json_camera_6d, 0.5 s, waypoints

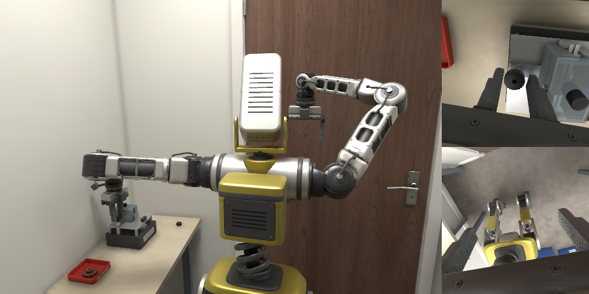R 309 -33 1175, 2 97 23, 96 5 -29, 110. L -430 291 1313, 3 97 23, 37 -22 90, 32. Base. Camera 707, -2 -97 -23
{"right": {"position": [0.309, -0.033, 1.175], "rotation": [0.292, -0.223, 0.930, 0.956, 0.045, -0.290], "gripper": 0.110}, "left": {"position": [-0.430, 0.291, 1.313], "rotation": [-0.929, -0.061, 0.366, 0.370, -0.220, 0.903], "gripper": 0.032}, "base": [0.000, 0.000, 0.000]}

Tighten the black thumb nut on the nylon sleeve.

{"right": {"position": [0.308, -0.033, 1.175], "rotation": [0.292, -0.223, 0.930, 0.956, 0.046, -0.289], "gripper": 0.110}, "left": {"position": [-0.430, 0.291, 1.312], "rotation": [-0.744, 0.171, -0.646, -0.668, -0.153, 0.728], "gripper": 0.032}, "base": [0.000, 0.000, 0.000]}
